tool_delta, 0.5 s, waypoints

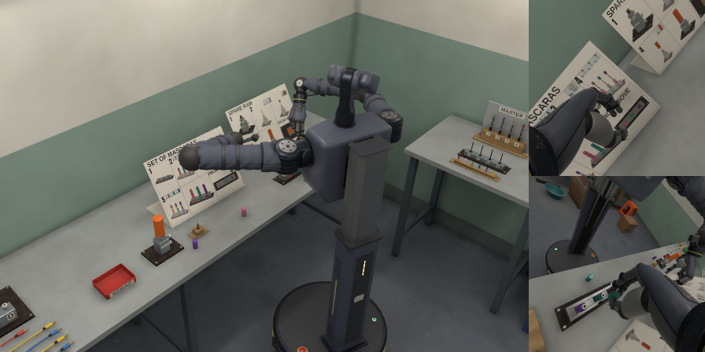R 170 1291 2116, -1 100 0, -16 0 -99, 8, tips 15 36 124, 24 60 125, 6 60 124, -10 42 56, -22 42 51. L -151 1325 1889, 1 100 0, 45 0 -89, 31, tips 15 -24 125, 24 -70 125, 7 -70 125, -10 -41 66, -22 -39 60. Base. Camera 1494, 0 59 81, 100 0 0

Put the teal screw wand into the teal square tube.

R485536518500501451492t502515495i498491496m499493497r500499501l501499501 L500500500t499500500i500500500m500500500r500500499l500500500 B500500500
